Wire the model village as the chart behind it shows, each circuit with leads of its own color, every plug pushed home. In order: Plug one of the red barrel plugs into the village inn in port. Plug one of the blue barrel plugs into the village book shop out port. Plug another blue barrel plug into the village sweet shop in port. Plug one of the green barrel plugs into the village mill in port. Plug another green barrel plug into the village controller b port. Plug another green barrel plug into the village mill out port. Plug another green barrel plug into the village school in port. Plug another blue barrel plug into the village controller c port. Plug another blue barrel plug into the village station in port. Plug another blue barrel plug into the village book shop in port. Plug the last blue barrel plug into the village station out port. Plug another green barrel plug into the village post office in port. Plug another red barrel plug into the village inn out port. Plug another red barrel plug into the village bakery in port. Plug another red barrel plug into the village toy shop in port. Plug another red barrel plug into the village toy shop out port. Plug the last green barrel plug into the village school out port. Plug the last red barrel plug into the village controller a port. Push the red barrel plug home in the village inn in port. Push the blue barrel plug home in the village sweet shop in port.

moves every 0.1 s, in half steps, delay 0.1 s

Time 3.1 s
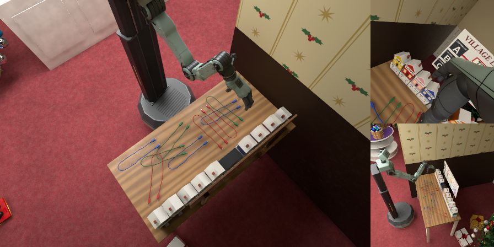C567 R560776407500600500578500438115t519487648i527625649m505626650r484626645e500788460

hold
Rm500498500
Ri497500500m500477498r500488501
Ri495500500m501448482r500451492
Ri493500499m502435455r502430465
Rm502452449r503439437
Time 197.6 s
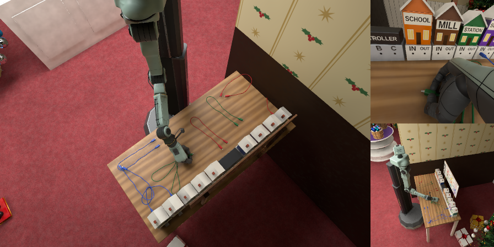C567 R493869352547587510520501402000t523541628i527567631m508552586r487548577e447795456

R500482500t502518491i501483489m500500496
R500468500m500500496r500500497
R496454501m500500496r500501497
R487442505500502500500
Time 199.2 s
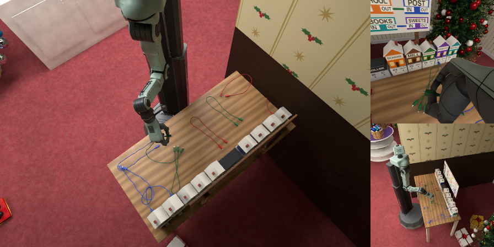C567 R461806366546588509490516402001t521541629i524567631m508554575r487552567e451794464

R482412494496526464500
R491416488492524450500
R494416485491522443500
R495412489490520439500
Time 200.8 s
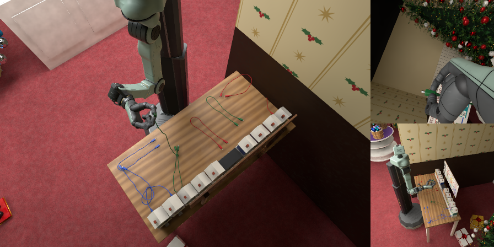C567 R462710353594469489493513401001t521541629i524567631m508554575r487552567e440794438

R506382480486490491500
R504388483486494493500
R505400485488498495500
R502426491491500496500
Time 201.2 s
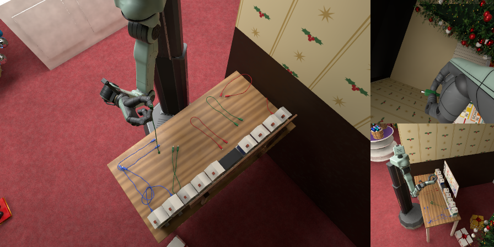C567 R462688350593464498499504400001t521541629i524567631m508554575r487552567e431789420

R501454496
R501478498498500499500
hold
hold
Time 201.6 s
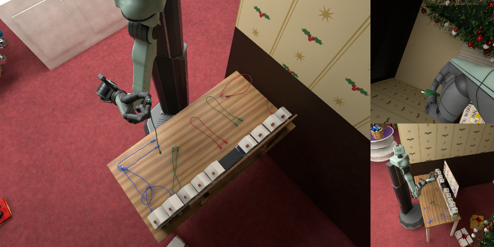C567 R463679349593463500500501400001t521541629i524567631m508554575r487552567e426784409

hold
hold
hold
hold
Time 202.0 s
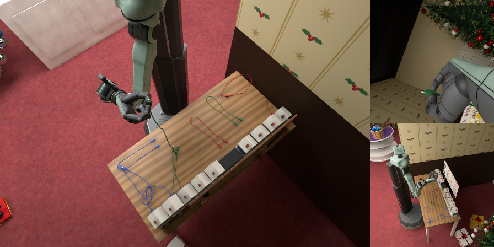C567 R463679349593463499500501400001t521541629i524567631m508554575r487552567e427784409

hold
hold
hold
hold
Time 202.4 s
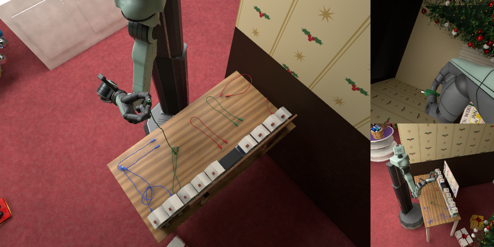C567 R463679349593463499500501400001t521541629i524567631m508554575r487552567e427784409

hold
hold
hold
hold
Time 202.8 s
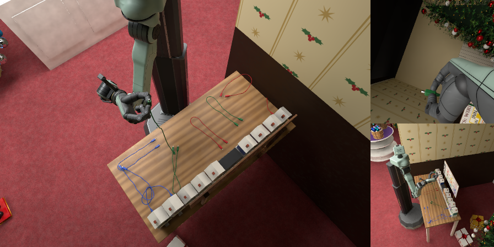C567 R463679349593463499500501400001t521541629i524567631m508554575r487552567e427784409

hold
hold
hold
hold
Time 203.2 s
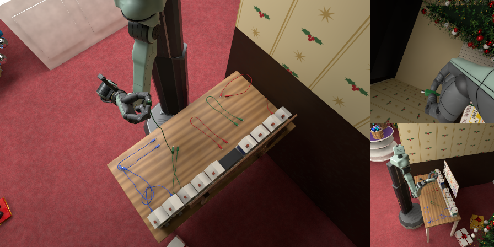C567 R463679349593463499500501400001t521541629i524567631m508554575r487552567e427784409

hold
hold
hold
hold
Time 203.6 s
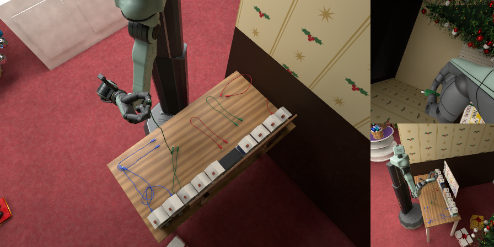C567 R463679349593463499500501400001t521541629i524567631m508554575r487552567e427784409

hold
hold
hold
hold
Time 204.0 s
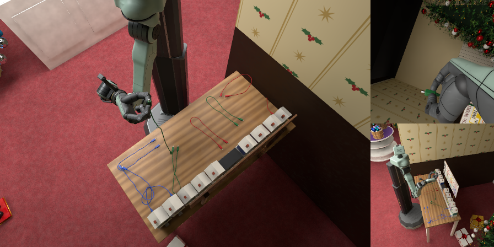C567 R463679349593463499500501400001t521541629i524567631m508554575r487552567e427784409

hold
hold
hold
hold
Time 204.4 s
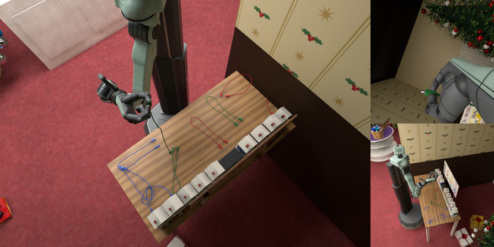C567 R463679349593463499500501400001t521541629i524567631m508554575r487552567e427784409

R507502504500498500500
R516508508502494500500
R530516513504488501500
R541520519506484501500
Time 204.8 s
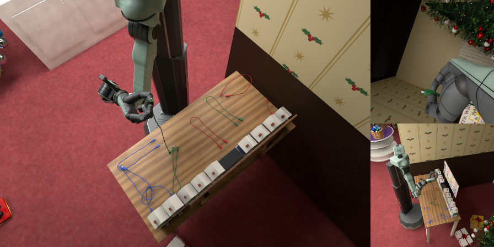C567 R465681350593463502503502400001t521541629i524567631m508554575r487552567e428784410

R551524525506480501500
R554528528508476500500
R555530526508476500500
R555530526509476502500
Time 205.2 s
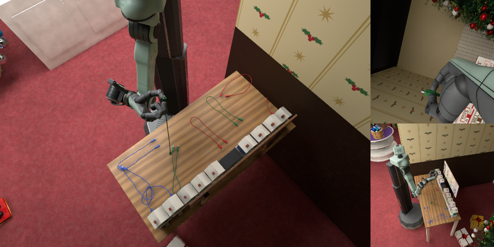C567 R477686357591462515519507402001t521541629i524567631m508554575r487552567e433787413

R556528528511478502500
R556528528510478500500
R556528528511478502500
R556530528511480502500
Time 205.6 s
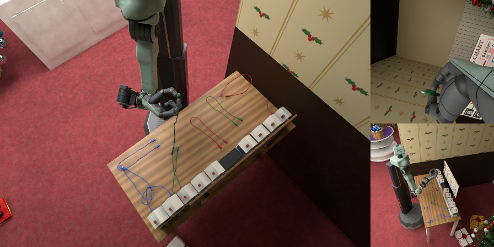C567 R489693363587460527536515408001t521541629i524567631m508554575r487552567e439789418

R554528528509482502500
R554528528509482504500
R554530528511484504500
R551534525513486503500
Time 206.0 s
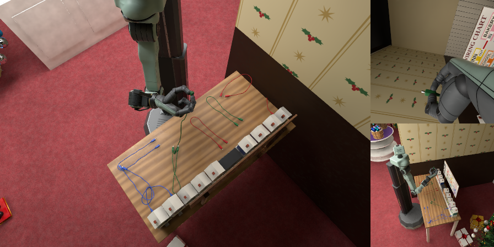C567 R501699370583459537548522415001t521541629i524567631m508554575r487552567e444791423

R541544515515492505500
R527558502518502508500
R508576484525514509500
R493588469527524512500
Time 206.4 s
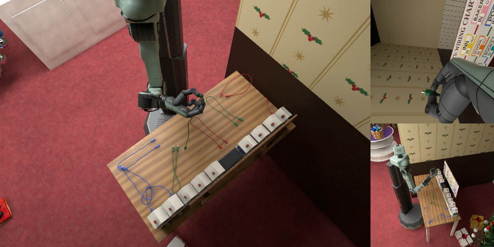C567 R509711372584457533549535420001t521541629i524567631m508554575r487552567e448794433

R485596460528532514500
R481598455526536516500
R481598455523538519500
R481598455520538522500
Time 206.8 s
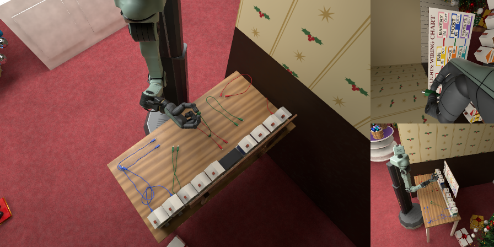C567 R506732361593462503525556421001t521541629i524567631m508554575r487552567e448795451

R482592457515538529500
R482586459510538535500
R485576462505534538500
R488568466501528541500
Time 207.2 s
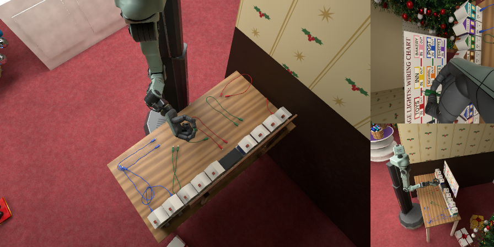C567 R502754351595485474490565424001t521541629i524567632m508554575r487552567e447795462

R488566468500526543500
R489574472503524547500
R492582475505520548500
R495592479507518548500
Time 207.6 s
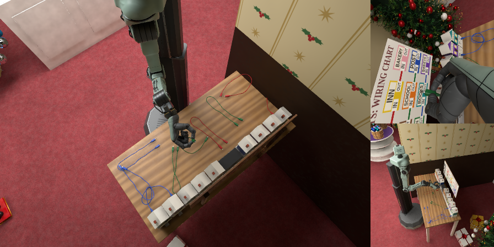C567 R499771343589516457456556430001t521541629i524567632m508554575r487552567e445794463

R495600481509516545500
R496606484510512541500
R497608486509510539500
R497610486509508539500
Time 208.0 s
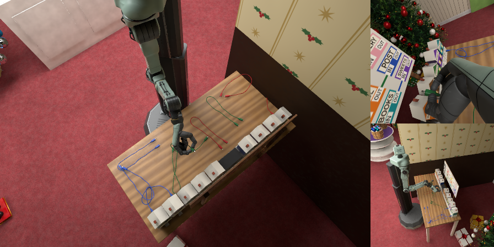C567 R498796339574546451433542439001t521541629i524567632m508554575r487552567e444795461

R498610484511506537500
R498610484514504532500
R496610484515504527500
R494610485516504523500
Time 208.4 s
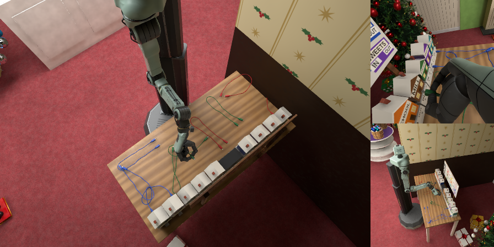C567 R496821336557568453421528445001t521541629i524567632m508554575r487552567e445795456

R494610485519502520500
R496606484521502520500
R498598482519502518500
R503582479516502515500
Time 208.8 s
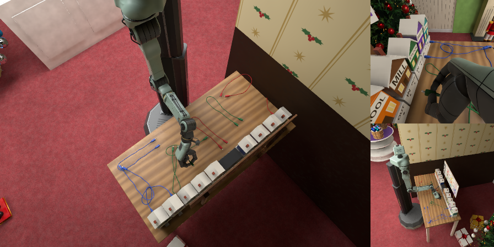C567 R495846333545581463417523450001t521541629i524567631m508554575r487552567e449795448

R509564477512502509500
R515544476506502507500
R517530477
R512520483
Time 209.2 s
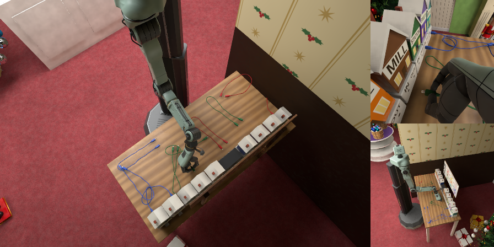C567 R497860328538587468415520452001t521541629i524567631m508554575r487552567e455794438

R508512490
hold
hold
R500498500502500500500
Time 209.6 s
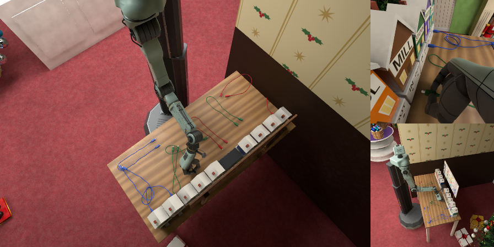C567 R499862326538587468415520452001t521541629i524567631m508554575r487552567e458793435

R503498493504498501500
R507498488505498503500
R511500485505498503500
R511498485
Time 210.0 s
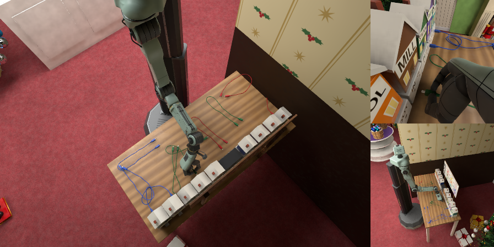C567 R500862324538588471415521452001t521541629i524567631m508554575r487552567e459793432

R507498488502500501500
R506500490
R506500490
R508500490
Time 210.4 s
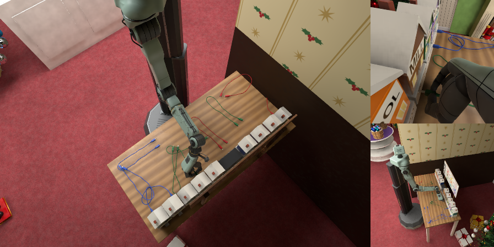C567 R502862321537589473415521452001t521541629i524567631m508554575r487552567e462792428

R506500492
R506498492
hold
hold
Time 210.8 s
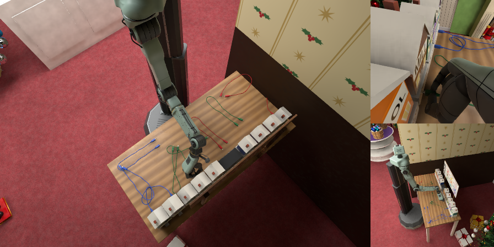C567 R502862320537589473415521452001t521541629i524568631m508554575r487552567e462791427

hold
R506498492
R509498488
R511498485
R513498485
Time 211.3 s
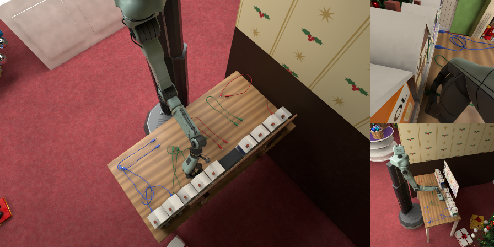C567 R503862320537589473415521452001t520541628i524568632m508554575r487552567e463791426

R514498482
R514498482
hold
hold
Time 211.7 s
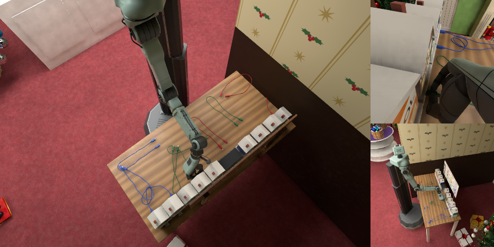C567 R504862318537589473415521452001t519541628i524568631m508554575r487552567e464790425

R505498495t503509496i502490495
R500498500t499500500i500499500
R500498500t500499500i500501500
R500498500t500499500
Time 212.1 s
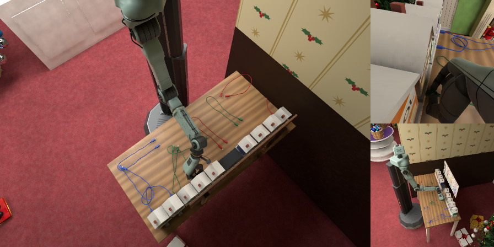C567 R504862319537589472415521452001t519541628i524568632m508554575r487552567e463791425

R499494502t500499500i500501500
R495488503t500499500i500501500
R491480506t500495500i499505499m500500501r500500501
R490472509t502494500i499509499m500499506r500498505
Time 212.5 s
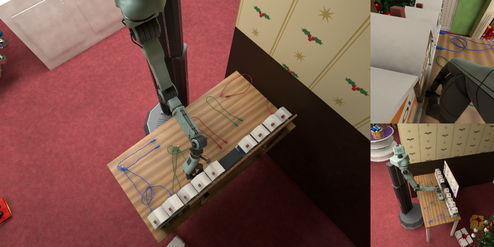C567 R503860319537589472415521452004t519539628i524569632m508554575r487552567e463791426

R488468511t503496500i499507499m500499507r500499506
R488468509t503499500m500500507r500499506
R491476506t502501500m500500507r500499506
R495486503m500499506r500498505
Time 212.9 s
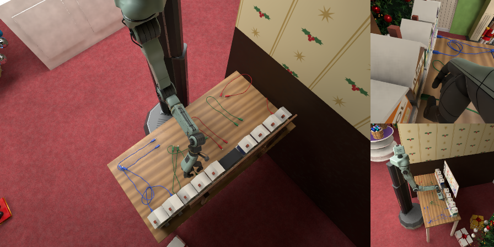C567 R501853321537589472415521452012t521535628i523577631m508553582r487551573e461792429

R496494501m500499505r500498505
hold
hold
hold
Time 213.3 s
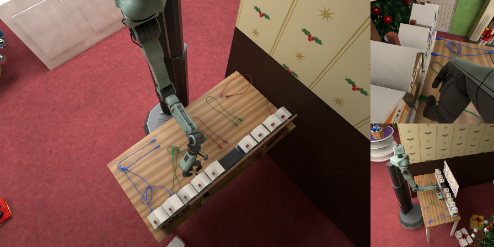C567 R500852321537589473415521452011t522535628i523578631m508552589r487548580e460792430

B496500504
B485500514
B472499527
R504494507 B465499534
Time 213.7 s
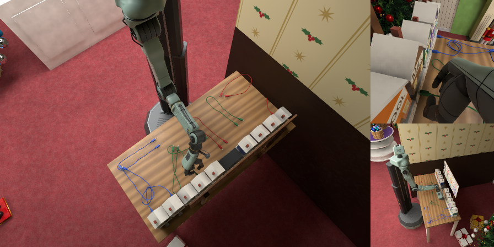C567 R504852326538589474416521450011t522535628i523578631m508552589r487548580e461792433

B469499530
B481500519
hold
R495508487
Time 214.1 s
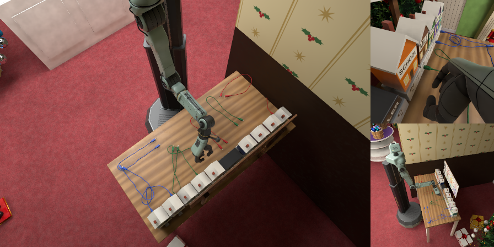C567 R518851343539589476420520443011t522535628i523578631m508552589r487548580e467792446

hold
hold
hold
hold
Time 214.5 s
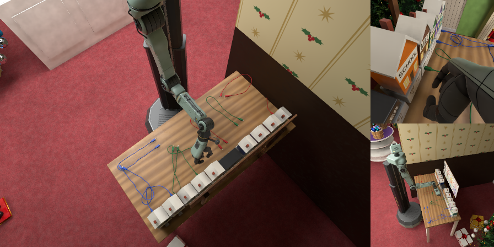C567 R517851342539589476420521444011t522535628i523578631m508552589r487548580e466792446

hold
hold
hold
hold
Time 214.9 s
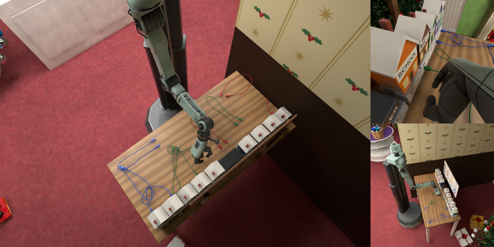C567 R517852342539589477420521444011t522535628i523578631m508552589r487548580e466792446

R497498507498494500500
R495502512498484500500
R491506521497470503500
R488506529495458503500
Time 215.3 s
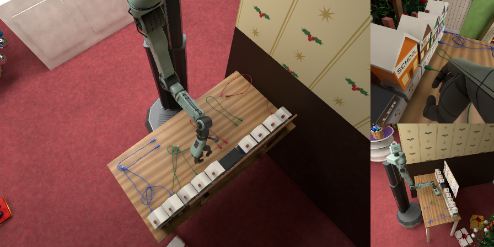C567 R516852344541589479425519437011t522535628i523578631m508552589r487548580e465793448

R486506538492450502500
R485506541490446500500
R486506538490448500500
R487506534492452500500
